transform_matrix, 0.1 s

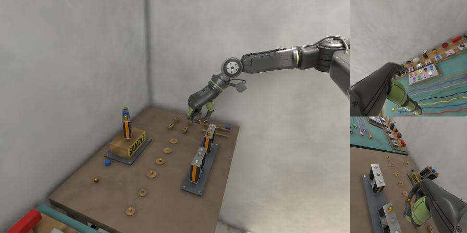R 391 -486 146, 0 0 -100, 91 41 0, 2, tips 17 34 106, 19 57 108, 7 45 63, -10 42 56, -22 42 50. L 511 319 382, 0 0 -100, -100 0 0, 96, tips 15 12 123, 21 -106 124, 4 -106 125, -13 -107 122, -28 -104 102. Base. Camera 401 137 547, 11 -85 -52, -99 -14 3
right matrix: -0.410 0.912 -0.002 0.391 0.912 0.410 0.002 -0.486 0.003 -0.001 -1.000 0.146; gripper: 0.002; thumb: 0.017 0.034 0.106; index: 0.019 0.057 0.108; middle: 0.007 0.045 0.063; ring: -0.010 0.042 0.056; little: -0.022 0.042 0.050
left matrix: 0.000 -1.000 -0.002 0.511 -1.000 0.000 -0.001 0.319 0.001 0.002 -1.000 0.382; gripper: 0.096; thumb: 0.015 0.012 0.123; index: 0.021 -0.106 0.124; middle: 0.004 -0.106 0.125; ring: -0.013 -0.107 0.122; little: -0.028 -0.104 0.102
base: 0.000 0.000 0.000

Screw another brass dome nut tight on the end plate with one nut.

right matrix: -0.495 0.869 -0.003 0.358 0.869 0.495 0.002 -0.516 0.004 -0.001 -1.000 0.142; gripper: 0.000; thumb: 0.019 0.043 0.102; index: 0.021 0.048 0.103; middle: 0.007 0.045 0.062; ring: -0.011 0.042 0.056
left matrix: 0.000 -1.000 -0.002 0.511 -1.000 0.000 0.000 0.320 0.000 0.002 -1.000 0.382
